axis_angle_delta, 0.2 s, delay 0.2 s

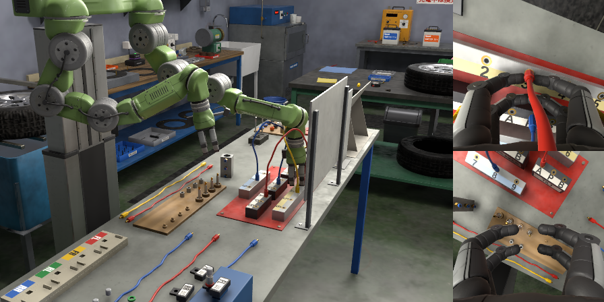R 440 32 186, 18 12 -98, 53 -85 0, 27, tips 19 -21 131, 18 22 131, -18 22 130, -18 -22 131. L 681 235 36, 10 3 -99, 29 -96 0, 9, tips 17 13 130, 18 -12 130, -18 -5 129, -18 5 129. Base. Camera 1165 -1274 720, -43 84 -34, 89 46 1

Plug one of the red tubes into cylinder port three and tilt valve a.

right position: 0.0 0.0 0.0; gripper: 2.7; thumb: -0.1 0.0 0.0; index: 0.0 0.0 0.0; middle: 0.0 0.0 0.0; ring: 0.0 0.0 0.0
left position: -0.1 0.0 0.0; rotation: -0.14 0.98 -0.11 0.3; gripper: 1.1; thumb: 0.0 0.2 0.0; index: 0.0 -0.1 0.0; middle: 0.0 -0.1 0.0; ring: 0.0 0.1 0.0
base: 0.0 0.0 0.0
